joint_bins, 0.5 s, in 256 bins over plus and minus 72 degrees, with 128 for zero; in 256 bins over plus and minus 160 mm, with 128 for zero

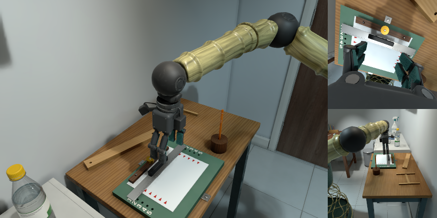R joints 114 7 81 91 -68 -83 -105, 665 226 891, 4 2 -100, 11 -99 -2, 84. Torso joints 398. Base. Camera 308 640 1375, 56 -63 -53, -76 -64 -4

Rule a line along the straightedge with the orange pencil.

140 150 135 154 118 133 121 145 127 128 128 128
